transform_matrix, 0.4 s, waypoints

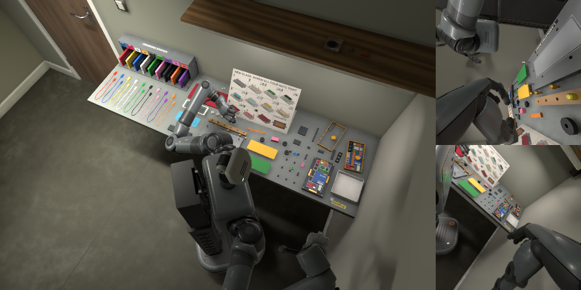R 276 -317 1180, -4 -24 -97, 65 73 -21, 96, tips 17 -13 122, 29 106 123, 6 107 125, -18 107 121. L 181 485 923, 74 -16 -65, 4 98 -19, 15, tips 17 -24 108, 26 -66 110, 6 -45 65, -13 -42 58. Base. Camera 14 -427 2304, 2 48 -88, 98 -20 -8
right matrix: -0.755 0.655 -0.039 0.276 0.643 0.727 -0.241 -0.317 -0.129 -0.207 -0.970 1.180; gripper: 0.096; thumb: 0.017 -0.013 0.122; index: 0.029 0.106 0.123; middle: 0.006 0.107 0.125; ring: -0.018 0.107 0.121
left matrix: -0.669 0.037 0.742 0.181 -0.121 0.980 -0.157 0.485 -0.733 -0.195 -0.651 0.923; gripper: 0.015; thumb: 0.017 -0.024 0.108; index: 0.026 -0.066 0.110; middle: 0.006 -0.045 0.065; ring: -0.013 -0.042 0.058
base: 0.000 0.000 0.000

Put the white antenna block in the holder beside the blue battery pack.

right matrix: -0.755 0.655 -0.039 0.276 0.643 0.727 -0.240 -0.317 -0.129 -0.207 -0.970 1.180; index: 0.029 0.106 0.124
left matrix: -0.669 0.255 0.698 0.217 0.018 0.945 -0.328 0.402 -0.743 -0.207 -0.637 0.927; gripper: 0.000; thumb: 0.018 -0.027 0.107; index: 0.026 -0.062 0.108; middle: 0.006 -0.045 0.066; ring: -0.013 -0.043 0.058
